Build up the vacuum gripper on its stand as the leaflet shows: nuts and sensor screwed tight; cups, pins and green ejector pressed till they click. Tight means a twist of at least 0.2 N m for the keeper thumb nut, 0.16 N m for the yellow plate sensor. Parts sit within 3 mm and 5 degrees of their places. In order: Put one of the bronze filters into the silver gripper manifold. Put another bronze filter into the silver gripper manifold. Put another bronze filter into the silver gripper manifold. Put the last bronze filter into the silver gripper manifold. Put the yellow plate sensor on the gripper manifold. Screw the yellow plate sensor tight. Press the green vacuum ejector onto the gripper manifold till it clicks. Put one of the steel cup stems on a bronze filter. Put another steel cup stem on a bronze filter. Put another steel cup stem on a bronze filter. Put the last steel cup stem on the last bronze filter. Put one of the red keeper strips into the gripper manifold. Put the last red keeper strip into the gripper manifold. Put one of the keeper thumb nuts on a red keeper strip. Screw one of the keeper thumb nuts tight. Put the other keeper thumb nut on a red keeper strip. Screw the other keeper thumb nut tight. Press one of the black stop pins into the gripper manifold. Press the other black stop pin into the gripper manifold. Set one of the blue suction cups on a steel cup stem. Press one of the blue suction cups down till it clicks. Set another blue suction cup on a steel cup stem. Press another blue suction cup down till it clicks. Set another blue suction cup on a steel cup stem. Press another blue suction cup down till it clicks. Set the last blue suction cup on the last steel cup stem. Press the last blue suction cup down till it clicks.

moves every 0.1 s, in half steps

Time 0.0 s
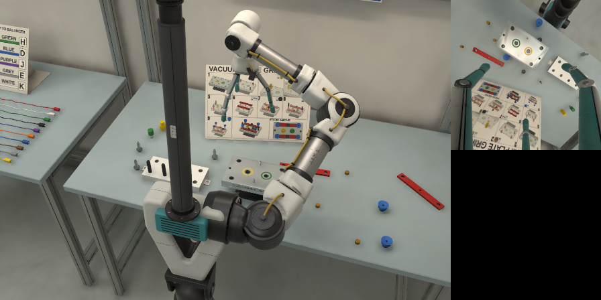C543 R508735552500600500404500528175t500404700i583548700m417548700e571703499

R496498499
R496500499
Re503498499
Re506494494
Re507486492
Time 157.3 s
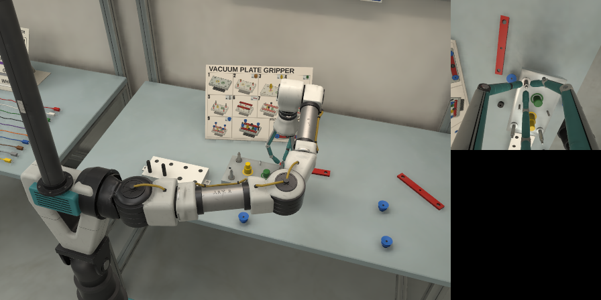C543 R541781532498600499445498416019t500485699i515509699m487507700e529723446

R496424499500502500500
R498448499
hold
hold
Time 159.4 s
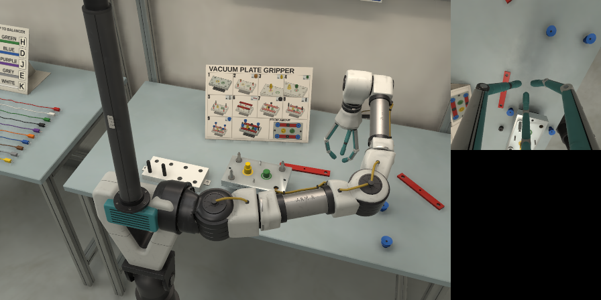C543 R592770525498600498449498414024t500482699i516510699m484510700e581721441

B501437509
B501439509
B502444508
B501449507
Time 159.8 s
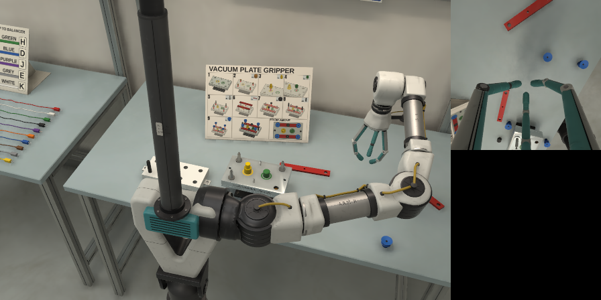C543 R613770523498600499451498413024t500482699i516510699m484510700e605720439

B501455506
B501461506
B501469505
B500477503
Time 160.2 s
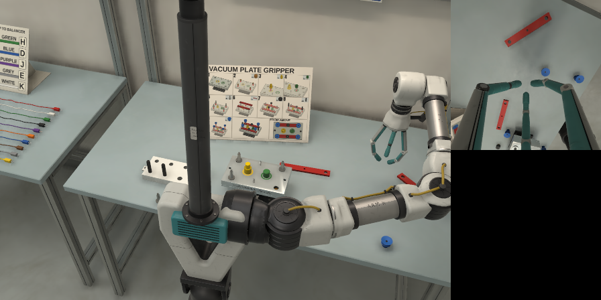C543 R626770523498600499453498412024t500482699i516510699m484510700e621720438

B500486502
B500494501
hold
hold
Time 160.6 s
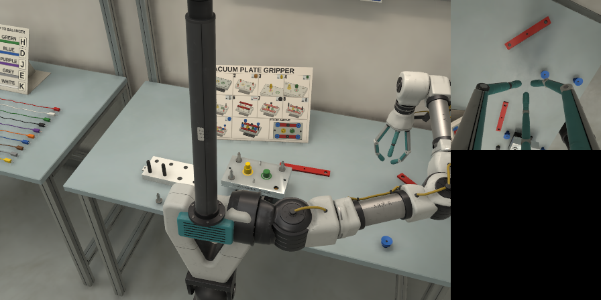C543 R628770523499600498453498412024t500482699i516510699m484510700e624720438

hold
hold
hold
R474500496t500496500i502501500m497501500
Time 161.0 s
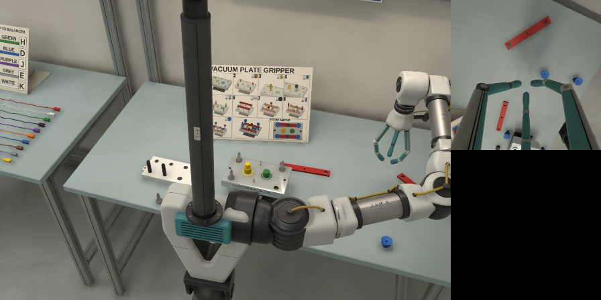C543 R628770522499600498453498412024t500482699i516510699m484510700e624720438

R440500496
R399500494i502501500
R372500493
R354500492
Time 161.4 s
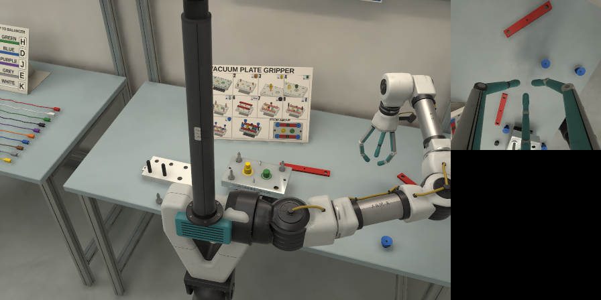C543 R614770522499600499453498412030t500478700i518511699m482511700e625721437

R347500492
R343500493
R344500491e494496534
R342500490499498502500e491494543
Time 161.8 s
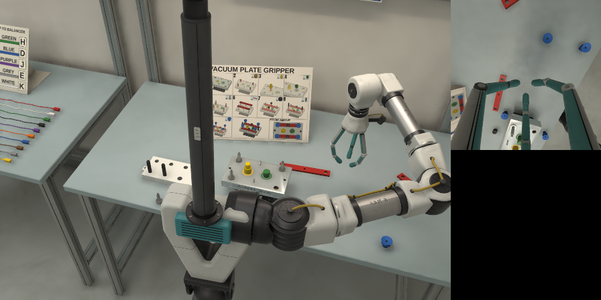C543 R593771521499600499453499412030t500478700i518511699m482511700e624721442

R344498491e485488554
R344498491
R343498493
R342500490
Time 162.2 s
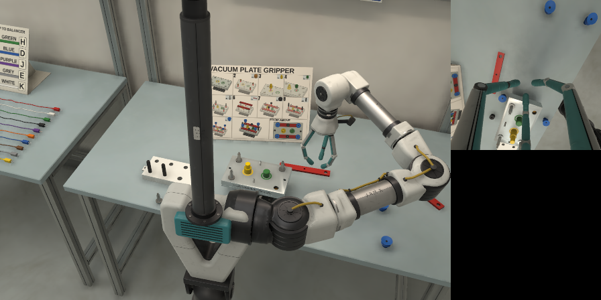C543 R566771520499600499454499411030t500478700i518511699m482511700e621719452

R344500491500500500500
R344500491
R344500491e451484596
R344500491502498501500
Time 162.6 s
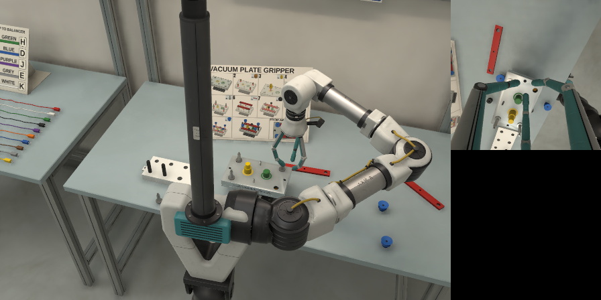C543 R543771519500600499454499411030t500478700i518511699m482511700e614717467

R344502491
R344500491
R344502491
R344504491
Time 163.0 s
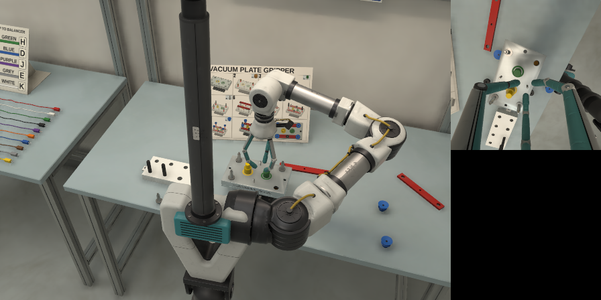C543 R519772518500600500454500411030t500478700i518511699m482511700e602714484

R344504491
R344506491e387486592
R344506491500498500500e383484585
R344508491e375484578
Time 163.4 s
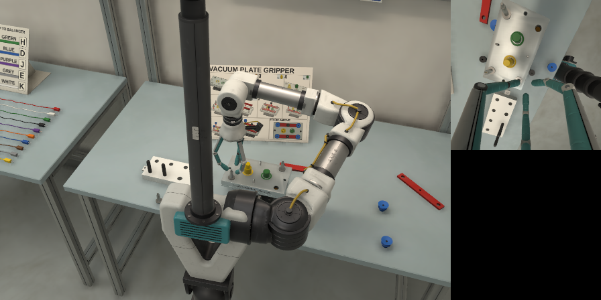C543 R495773517500600499455499411030t500478700i518511699m482511700e584712500

R344510491
R344512491
R344514491
R346518491502498501500
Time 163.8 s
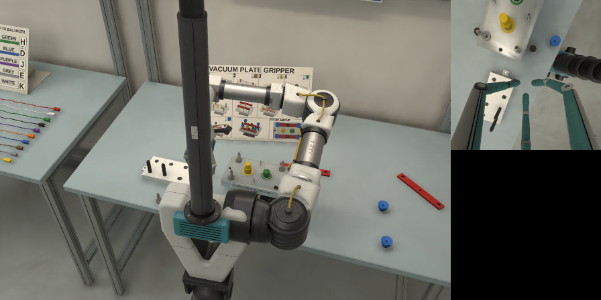C543 R471775516501600499455499411030t500478700i518511699m482511700e562710511

R346520491
R348526490
R350534491
R356548491
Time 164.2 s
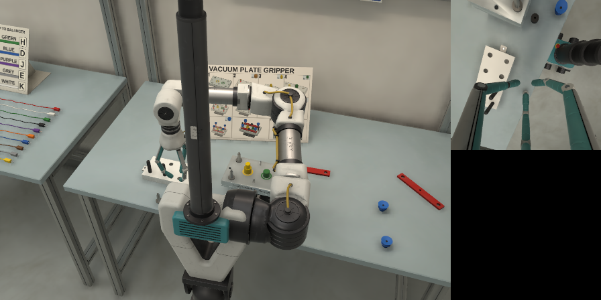C543 R448779514501600499456500410030t500478700i518511699m482511700e539710516

R366562492
R399570494
R435570494
R468554496
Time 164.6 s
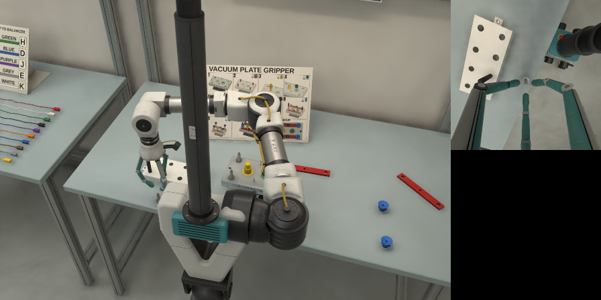C543 R433789514501600499456500410030t500478700i518511699m482511700e522715517

R486532498
R495514496501498503500
hold
R499500497
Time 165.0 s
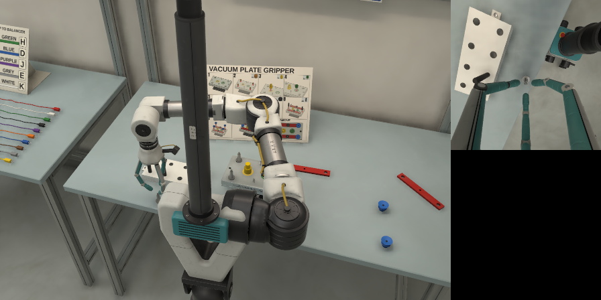C543 R432793513500600500456500410030t500478700i518511699m482511700e521717517

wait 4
R501500498
hold
hold
R498512499
R496526499
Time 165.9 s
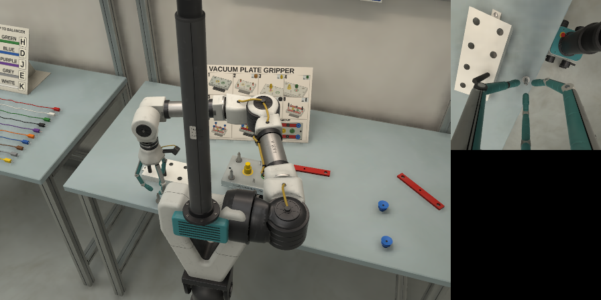C543 R432793514500600500457500410030t500478699i518511699m482511700e521717517

R497544497
R497554497
R499558497
R499556497t500503500i498499500m503498500
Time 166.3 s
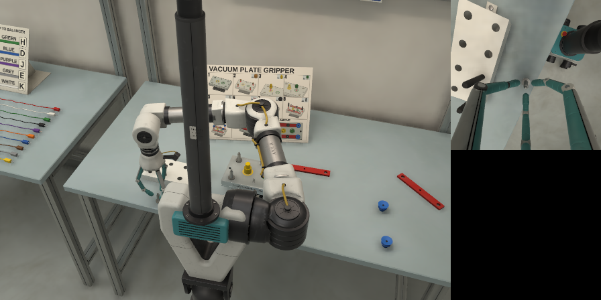C543 R431800513500600500457500410030t500478700i518511699m482511700e520721518

R499542497t500505500i496497500m505497500
Rt500505500m505497500
Rt500505500i496498500m505497500
Rt500505500i496498500m505497500
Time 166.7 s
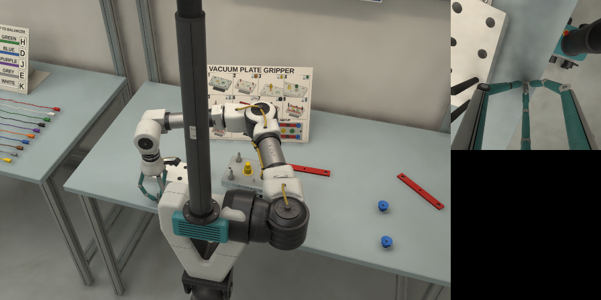C543 R431806513500600500457500410018t500484699i514508699m487507700e520724518

Rt500505500i496498500m505497500
Rt500505500i496498500m505497500
Rt500505500i496498500m506497499
Rt500501500i499499500m503499499
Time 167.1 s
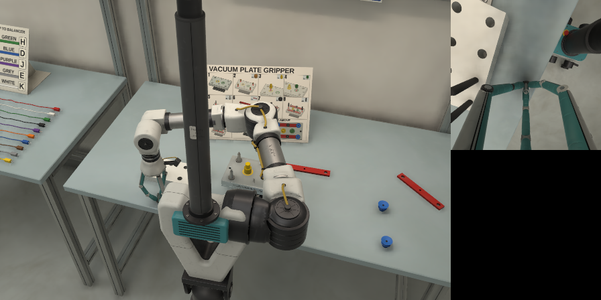C543 R431806513500600500457500410009t500489700i510506700m491505701e520724518

Rt500506498i492495497m509495496
Rt500511495i486492493m515491493
R500494500t500514494i482490492m518489491
R504472499
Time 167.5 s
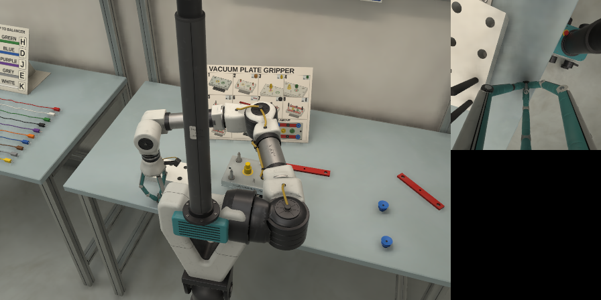C543 R431806513500600500457500410006t500491699i509506699m493505700e520724518

R513446498t500510496i486491494m515491493
R541420496t500508497i488493495m512492495
R571406495
R600406494
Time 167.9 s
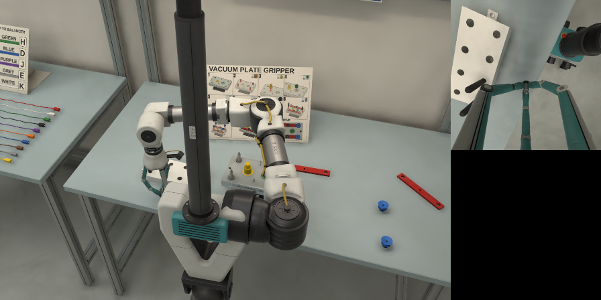C543 R436797513500600500457500410007t500490699i510506699m493504700e525719518

R619414493501500498500m512493495
R633426491t500510497i487493495m513492495
R639436491t500509497i488493495m512493495
R643446491t500510496i487492494m514492494
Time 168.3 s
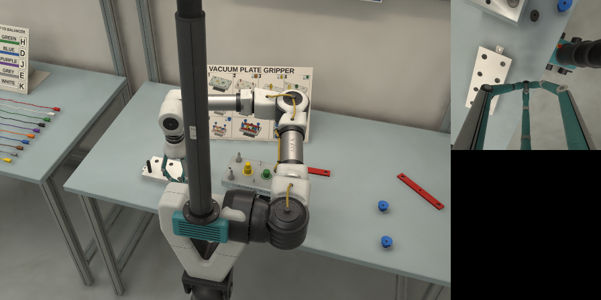C543 R456785513500600501457500410007t500490699i509506699m493504700e545712516

R645452491t500512496i485491494m516491493
R648458490t500510497i487492495m514492494
R647462492t500511496i485491493m516490493
R649466492t500510497i486492494m514491494
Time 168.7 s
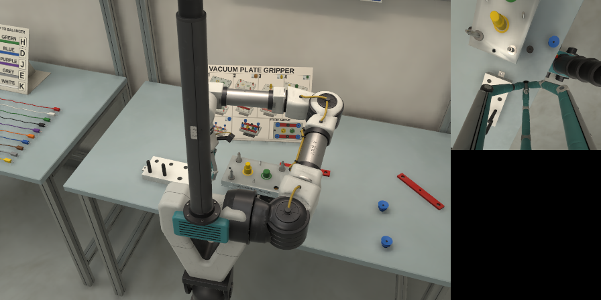C543 R479778512499600501457500410006t500490699i510506699m493504700e567710509

R649470492t500509497i488493495m512492495
R650474490
R650480490m512493495
R650486490
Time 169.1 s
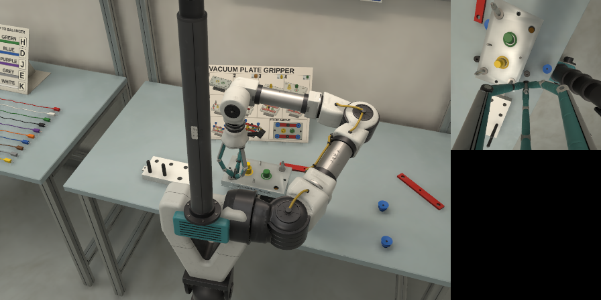C543 R502774511499600501457500410007t500490699i510505699m493504700e589711496

R650492490
R650500490
R643512491
R614528492
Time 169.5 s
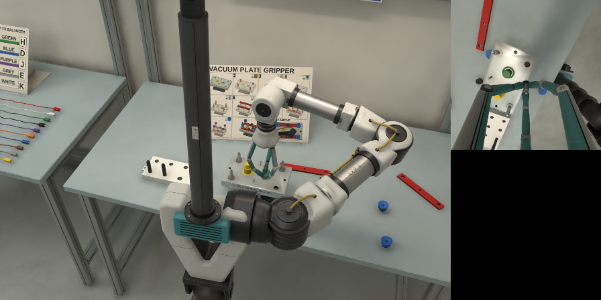C543 R523773510500600501457500410007t500490699i510505699m493504700e607715478

R578542493
R541536496
R517524499
R504510499
